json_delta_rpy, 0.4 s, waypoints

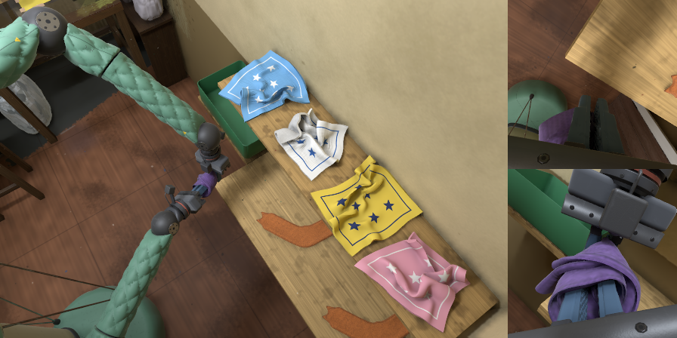R 753 99 931, 91 36 -21, 40 -61 68, 12. L 794 109 899, -8 -21 -97, 40 -90 16, 7. Base. Camera 624 -424 2079, 23 37 -90, 83 -55 -2

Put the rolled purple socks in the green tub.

{"right": {"position": {"x": -3.0, "y": -2.5, "z": 0.7}, "rotation": {"roll": 0.0, "pitch": -0.1, "yaw": -0.2}, "grip": 0.12}, "left": {"position": {"x": 0.8, "y": 1.2, "z": -0.3}}, "base": {"forward": 0.0, "left": -0.1, "turn_left": 0.0}}
